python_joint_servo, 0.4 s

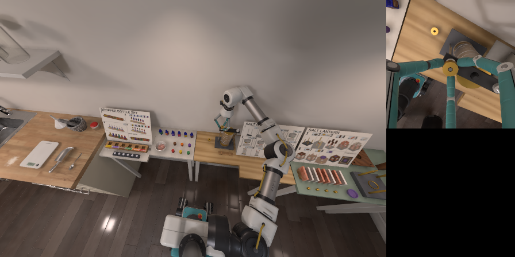R joints 103 26 -86 62 -86 103 -53, 648 -117 1105, 0 0 -100, -2 -100 0, 26, tips 0 -20 198, 17 10 198, -16 10 198. Torso joints 361. Base. Camera 78 5 1875, 56 9 -82, 16 -99 0
arm.servo_j([1.794, 0.459, -1.497, 1.073, -1.502, 1.789, -0.926])
arm.gripper.move(0.026)
arm.move_thumb(0.000, -0.020, 0.198)
arm.move_index(0.017, 0.010, 0.198)
arm.move_middle(-0.016, 0.010, 0.198)
torso.move(0.361)
base.move(0.000, 0.000, 0.000)

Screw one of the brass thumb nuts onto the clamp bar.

arm.servo_j([1.798, 0.460, -1.500, 1.073, -1.497, 1.790, -1.997])
arm.move_middle(-0.016, 0.010, 0.199)
torso.move(0.359)
